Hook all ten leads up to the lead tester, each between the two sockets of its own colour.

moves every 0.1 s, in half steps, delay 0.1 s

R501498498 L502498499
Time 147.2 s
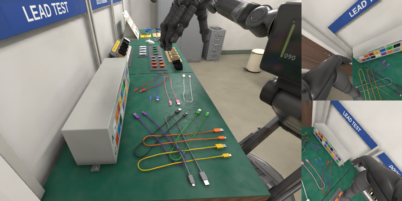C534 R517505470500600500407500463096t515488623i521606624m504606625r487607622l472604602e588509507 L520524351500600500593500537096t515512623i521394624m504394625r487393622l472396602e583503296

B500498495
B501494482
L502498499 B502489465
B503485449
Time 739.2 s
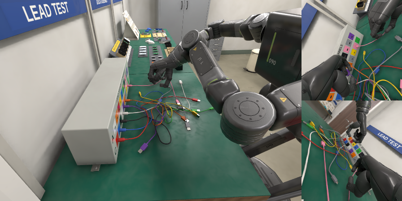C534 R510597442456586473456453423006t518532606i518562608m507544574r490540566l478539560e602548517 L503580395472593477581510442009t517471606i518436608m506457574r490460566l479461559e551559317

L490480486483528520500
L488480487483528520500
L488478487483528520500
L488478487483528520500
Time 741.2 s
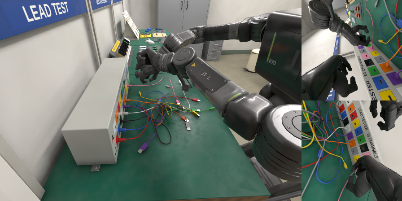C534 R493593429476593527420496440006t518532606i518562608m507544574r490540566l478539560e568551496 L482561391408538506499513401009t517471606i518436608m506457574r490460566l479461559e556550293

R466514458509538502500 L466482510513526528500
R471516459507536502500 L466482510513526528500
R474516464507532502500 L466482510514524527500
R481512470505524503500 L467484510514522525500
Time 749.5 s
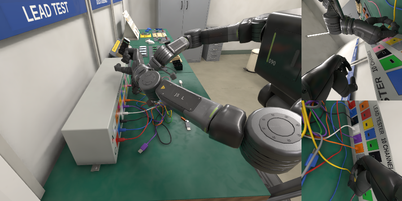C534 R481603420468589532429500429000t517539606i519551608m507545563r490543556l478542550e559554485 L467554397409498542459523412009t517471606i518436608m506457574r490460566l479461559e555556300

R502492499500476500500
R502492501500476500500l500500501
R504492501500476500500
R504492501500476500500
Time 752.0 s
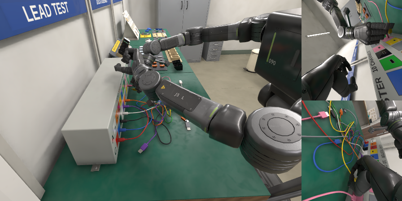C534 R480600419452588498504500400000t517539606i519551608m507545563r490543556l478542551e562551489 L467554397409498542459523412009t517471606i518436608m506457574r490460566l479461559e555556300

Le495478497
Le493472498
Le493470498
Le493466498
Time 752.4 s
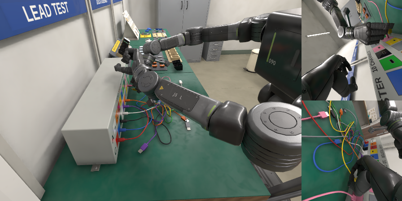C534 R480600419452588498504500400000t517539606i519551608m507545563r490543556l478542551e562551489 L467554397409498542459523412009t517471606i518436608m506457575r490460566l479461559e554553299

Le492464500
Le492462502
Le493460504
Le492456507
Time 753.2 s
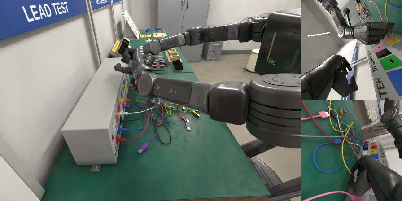C534 R480600419452588498504500400000t517539606i519551608m507545563r490543556l478542551e562551489 L467554397409498542459522412009t517471606i518436608m506457574r490460566l479461559e551538300

hold
hold
hold
L504498499e503522497
Le505542494
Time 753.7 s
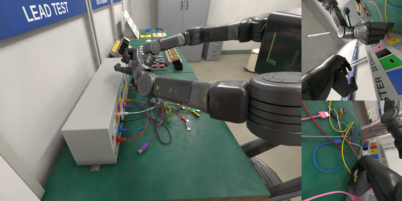C534 R480600419452588498504500400000t517539606i519551608m507545563r490543556l478542551e561551489 L467554397409498542459522412009t517471606i518436608m506457574r490460566l479461559e551537300

Le507550496
Le506546498
Le506540500
Le505538503
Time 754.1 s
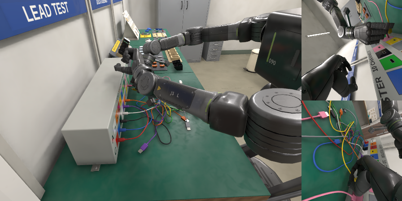C534 R480600419452588498504500400000t517539606i519551608m507545563r490543556l478542551e562551489 L467554397409498542459522412009t517471606i518436608m506457575r490460566l479461559e553545299

Le506534505
Le506532506
Le506530506
Le504528507
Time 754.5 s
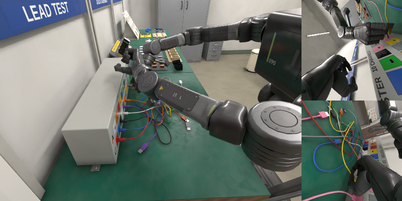C534 R480600419452588498504500400000t517539606i519551608m507545563r490543556l478542551e562551489 L467554397409499542459523412009t517471606i518436608m506457575r490460566l479461559e554552299

Le504526507
L502496499e505524509
L506496498500498500500t500496500i500505500e506522505
L515502493498492494500t500495500
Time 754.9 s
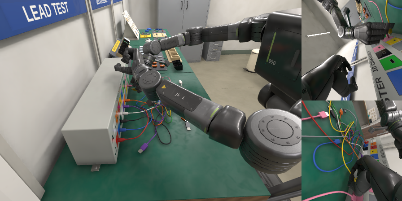C534 R480600419452588498504500400000t517539606i519551608m507545563r490543556l478542551e562551489 L467554397409499541459523412009t517470606i518436608m506457574r490460566l479461559e555557300

L522506489496484487500i501506499
L531508484496476480500i501506499
L537510485495472476500t500499500i501506500
L540512482494472475500t500498500i500505500
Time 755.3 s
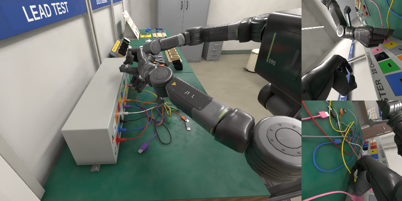C534 R480600419452588498504500400000t517539606i519551608m507545563r490543556l478542551e561551489 L471556395405509530473524407001t517466606i519443608m506457574r490460566l479461559e557559296

L540512482494470475500t500497500i500505500
L538512482494470475500t500497500
L538514482494470475500t500497500
L538512480492470475500t500496500
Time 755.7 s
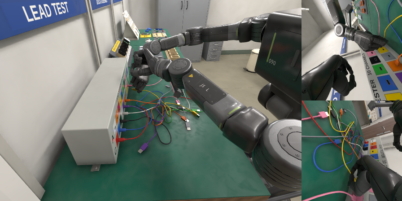C534 R480600419452588498504500400000t517539606i519551608m507545563r490543556l478542551e561551489 L478559391404526510496523403000t517463607i519448608m506457574r490460566l479461559e558557293

L540514480492470475500t500496500
L540512482494470473500t500497499i500501499
L540512482494470473500t501498498i501503498m500500498r500500498l500500499
L538512480494470475500m500500497r500500497l500500497
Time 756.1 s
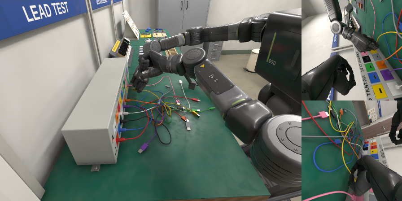C534 R480600419452588498504500400000t517539606i519551608m507545563r490543556l478542551e561551489 L486563386410543490520518404000t517460607i519448608m506457574r490460566l479461559e557556293

L538512482494468475500m500500497r500500497e485484526
L538512480494468475500t500498499m500500497r500500497l501500498
L538512482494468475500m500500497r500499498l501499498
L539516484496466478500
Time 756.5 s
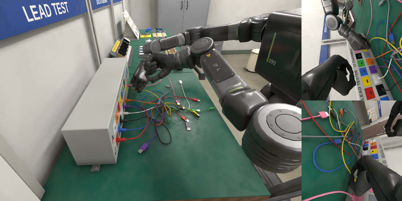C534 R480600419452588498504500400000t517539606i519551608m507545563r490543556l478542551e561551489 L494567382424557470542509410000t518460606i520449608m506457570r490460562l479461556e555553298

L541516490499464482500
L539518492502462487500m500500499
L538518495506462492500
L537518499507462496500
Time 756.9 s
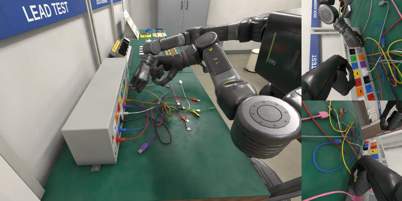C534 R480600419452588498504500400000t517539606i519551608m507545563r490543556l478542551e561551489 L502571380440565453563503423000t517460606i520449608m506457569r490459561l479460555e552554306

L536518502508460498500
L536518502508460498500
L536518502508460498500
L537518505508462498500r500500499e491486545
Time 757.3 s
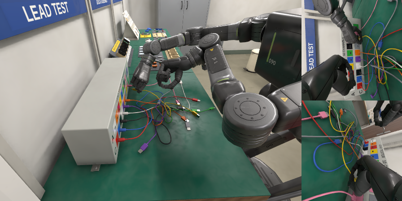C534 R480600419452588498504500400000t517539606i519551608m507545563r490543556l478542551e561551489 L510575380456569443582505443000t517460606i520449608m506457568r490459561l479460555e551558315

L537520504508462498500e474410533
L534518500508462498500t500499499i500502499e469364530
L534518496508460498500e481368539
L535518498510458497500e492398548
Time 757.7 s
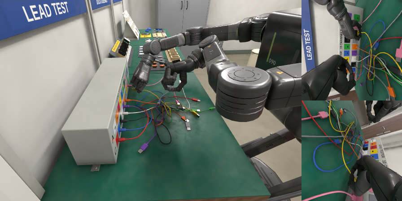C534 R480600419452588498504500400000t517539606i519551608m507545563r490543556l478542551e561551489 L517580380472573437594506466000t517461606i520449608m506457568r490459560l479460555e547545322

L535516500510458497500e500420554
L535518500510460497500e504442547
L536518502508460498500e506458548
L536518502508460500500e507470544
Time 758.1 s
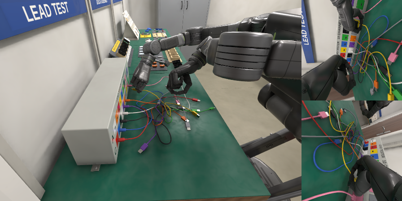C534 R480600419452588498504500400000t517539606i519551608m507545563r490543556l478542551e561551489 L525584380491577436600506493000t517461606i519449608m506457568r490459560l479460555e547528332

L536518502508460500500e507476538
L536518502510460497500e507486536
L536518502510460497500e506488527
L536518502510462497500e505494524
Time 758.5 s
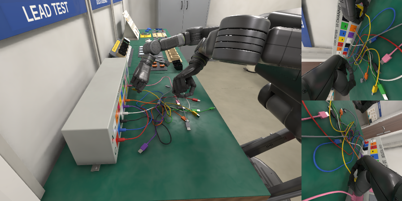C534 R480600419452588498504500400000t517539606i519551608m507545563r490543556l478542551e561551489 L532588381509580441598504521000t517461606i519449608m506457568r490459560l479460555e548523340

L535518500508462498500e504500520
L534518500508464498500e502504514
L529514500506468498500e502508512
L523510499504476499500e500508508
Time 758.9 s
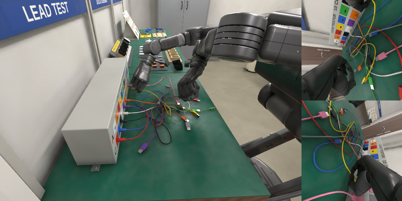C534 R480601419452588498504500400000t517539606i519551608m507545563r490543556l478542551e561551489 L539592382523583448590502543000t517461606i519449608m506457568r490459560l479460555e549522344

L516506499504484499500e500508506
hold
hold
hold
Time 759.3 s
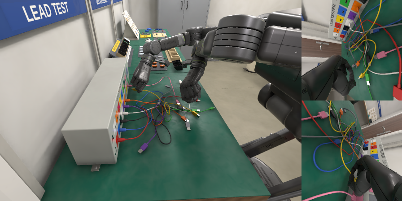C534 R480600419452588498504500400000t517539606i519551608m507545563r490543556l478542551e561551489 L542593382530584454584500554000t517461606i519449608m506457568r490459560l479460555e549523345

hold
hold
hold
L501500498
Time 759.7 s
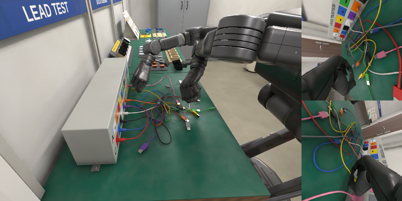C534 R480600419452588498504500400000t517539606i519551608m507545563r490543556l478542551e561551489 L542593382530584454584500554000t517461606i519449608m506457568r490459560l479460555e549523345

hold
hold
hold
L517514495508500506500e496514487
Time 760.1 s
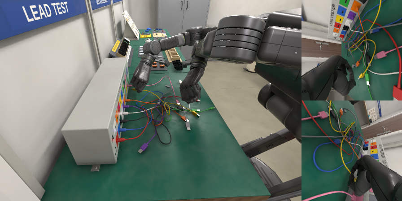C534 R480600419452588498504500400000t517539606i519551608m507545563r490543556l478542551e561551489 L542594382530584454584500554000t517461606i519449608m506457568r490459560l479460555e549524345

L531528493514498510500e492534475
L539536490518498511500e491546469
L536534489518498511500e493548471
L525532492512498507500e496540480
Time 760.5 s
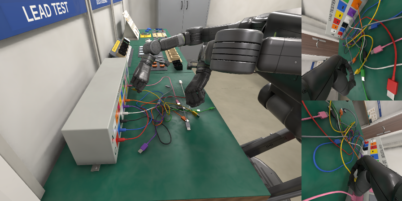C534 R480600419452588498504500400000t517539606i519551608m507545563r490543556l478542551e561551489 L547600381525589462584500554000t517461606i519449608m506457568r490459560l479460555e548529341

L511526495506498505500e499532490
L501520496e499524496
L494514494e499516496
L491506490
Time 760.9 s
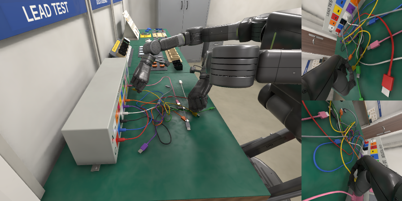C534 R480601419452588498504500400000t517539606i519551608m507545563r490543556l478542551e561551489 L549605381522591466583501555000t517461606i519450607m506457568r490459560l479460555e547536338

L490506488
L488506489
L488506489e499508490
L488508487i500499500e500510485
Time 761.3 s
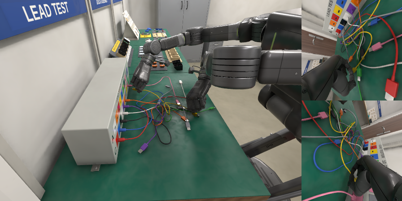C534 R480600419452588498504500400000t517539606i519551608m507545563r490543556l478542551e561551489 L547604379522591466583501555000t517462606i520451606m506457568r490459560l479460555e547536336

L488510487i500499501
R501498498 L488510487
L488514489e499514490
L493514492t500498500
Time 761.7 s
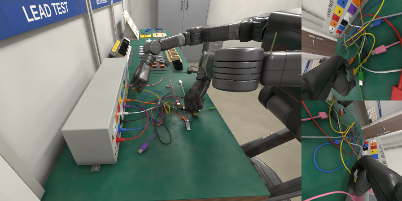C534 R480600419452588498504500400000t517539606i519551608m507545563r490543556l478542551e561551488 L544605378521592466583501555000t517461605i520449606m506457568r490459560l479460555e547536334

hold
L503488497
L504476499e500478500
L497464505e500466508
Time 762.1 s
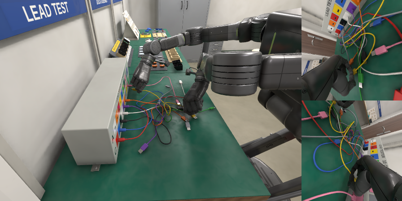C534 R480600419452588498504500400000t517539606i519551608m507545563r490543556l478542551e561551489 L544605377522591466583500555000t517461606i520449607m506457568r490459560l479460555e547538333

L491458513e500464515
L491460517i500501499e501468516
L491466517e503474516
L495478510
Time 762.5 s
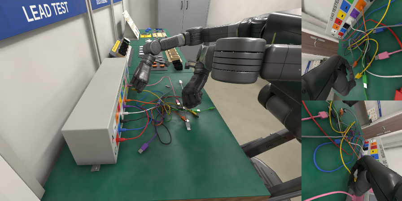C534 R480601419452588498504500400000t517539606i519551608m507545563r490543556l478542551e561551489 L542598380522591466583500555000t517461606i520449607m506457568r490459560l479460555e547531335

hold
hold
hold
hold
hold
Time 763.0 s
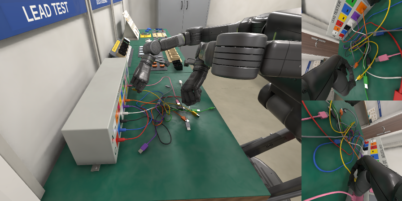C534 R480601419452588498504500400000t517539606i519551608m507545563r490543556l478542551e561551489 L541596381522591466583500555000t517461606i520449607m506457568r490459560l479460555e547529336

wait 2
R505496503500508500500 L496490495500510500500
R510496505500516500500t502512493i503488492 L489480491500520500500t501499500i500499500m500500501r500500501l500500501e499492482
R512494507500522500500t502510495i502490494 L483472486500528500500t500504501i499493501m500500502r500500502l500500502e498490471
R512496507500524500500t502508496i502492495 L482468482500534500500t500509501i498488501m500500505r499500503l500500503e499480463
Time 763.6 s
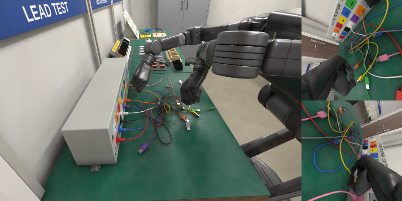C534 R481600419452588500499500400000t517539606i519551608m507545563r490543556l478542551e562550490 L540594380520591464587500550000t517461606i519449607m506457568r490459561l479460555e547528334

R512496507500524500500t501506497i501493496 L477464480498538501500t500510502i498488501m500500505r499499503l500500502
R513494509499524498500i501494496 L477462480498540501500t500506501m500500502r500500502l500500502
R513496509499524498500t501505497i501495496 L478464482498540499500t500502500m500500502r500500502
R513496509499524498500m500500501r500500501l501499501 L478464482500538500500l500501501
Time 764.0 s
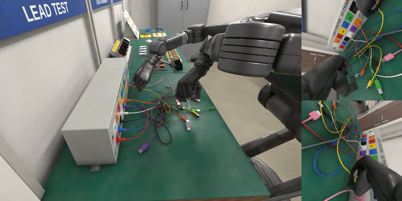C534 R483600422454588508482500402000t517538607i519551609m507545563r490543556l478542551e564549493 L535588377511591459596501527009t517470607i517436608m506457573r490459564l478460558e547523327

R513496509502524499500t501504498i501495497m500499502r500500502e505490509 L474466485498538501500t500500499r500501501
R513494509502526499500i501496497m500499503r500499502l501499502e504490507 L475470487497540503500r500501501
R512494507500526500500r500499502 L474472491493540504500l501501501
R513494509499524498500m499500502 L474476495492538507500
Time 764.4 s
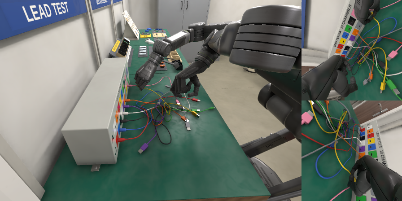C534 R485600424456589516466500406000t517538607i519551609m507544565r490542558l478541552e566547495 L529582374499590457600501500010t517470606i517435608m506457575r490460566l478461559e549516318

R513496509499524498500m499500502r500500501l500499501 L471480500490536507500
R511496509499524498500r500500501 L470484505488536510500
R513498509500524500500l500500501 L470484505486536510500
R513498509500524500500m500500501r500500501 L472486504486536510500e508478491
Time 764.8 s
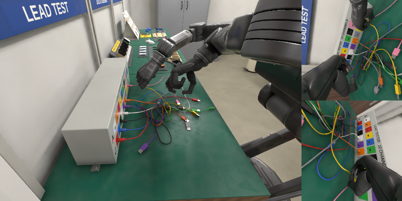C534 R488599426460589522451500413000t517538607i519552609m506544567r490542559l478540554e567547496 L523577374483586452597505474010t517471606i517435608m506457575r490460566l479461560e550512314

R515498508500524500500 L472484504486536510500
R515498508500526500500 L472484504488536510500
R517500507500524500500 L470486505488536510500
R515500508500524500500 L470486505489536512500
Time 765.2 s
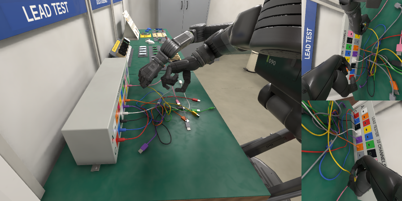C534 R490599429465589528437500423000t517538607i519552609m506544568r490542560l478541554e568549497 L516575375465580451587507450010t517471606i517435608m506457575r490460566l479461560e552509312

R516500510500524500500 L472486504489536512500
R516500510500524500500 L472484504488536510500
R516500510501524498500 L472484504486534510500e510486478
R515500508501524498500 L470484505486534510500e511484480
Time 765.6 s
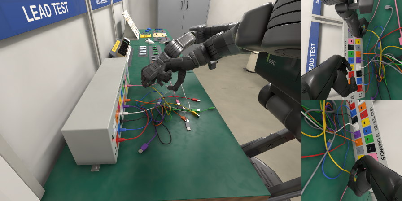C534 R493600431470589533425499434000t517538607i519552609m506544568r490542560l478541554e568551497 L509572376448573455571508430010t517471606i517435608m506457575r490460566l479461560e554507307

R515500508500524500500 L470486505488536510500
R517502509500524500500 L470486505488536510500
R516502510500524500500 L472486504489536512500
R516500510500524500500 L469484507490536514500
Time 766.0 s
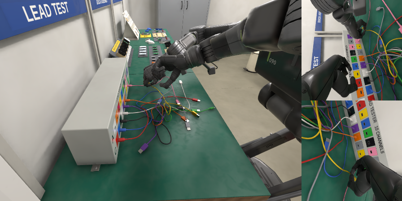C534 R496600433477590538415500448000t517538607i519552609m506544568r490542560l478541554e568552496 L502569378433565463551505414010t517471606i517435608m506457575r490460566l479461560e556505303

R516500510500524500500 L465484509494536516500
R515500508500524500500e492500494 L464484513498534520500
R512502507500520500500 L462484514503532522500
R508502506502516499500 L462482518508530525500e499538475
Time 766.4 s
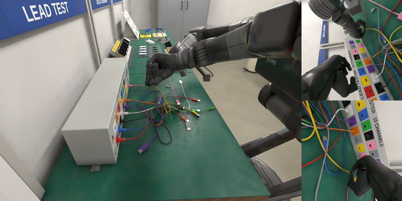C534 R499601436484590541407500463000t517538607i519552608m506544568r490542560l478541554e567553495 L494566381419555478529504404010t517471606i517435608m506457575r490460566l479461560e557507298

R508504506502514499500 L460482518510528526500
R508504506500514500500 L461484522512528526500
R508506506500514500500 L460482520513528528500
R508506506500514500500 L460482520513528528500
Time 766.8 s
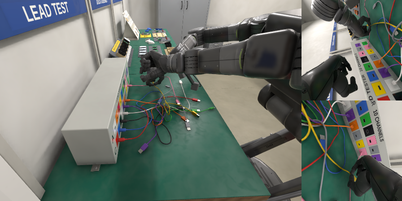C534 R501602437488590542404500473000t517538607i519552608m506544568r490542560l478541554e566554494 L486562386409541498508513401010t517471606i517435608m506457575r490460566l479461560e556516293

R508508506500514500500 L460482520513528528500
R508506506500514500500 L461482522513528528500
R508506506500516500500 L461482522511528528500
R508506506500514500500 L463482522511526528500
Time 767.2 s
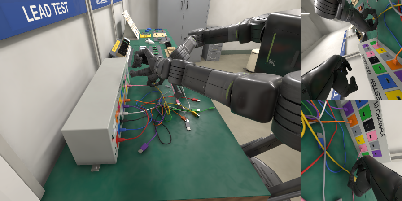C534 R502604439493590543402500483000t517538607i519552608m506544568r490542560l478541554e566555493 L477558391405523519486520403010t517471606i517435608m506457575r490460566l479461560e555535290

R508506506502512499500 L464484519510524526500
R508508506502510499500 L465488515509522524500
R506508506500506500500 L471490509508518519500
R504510507 L481490506506512513500e513568563
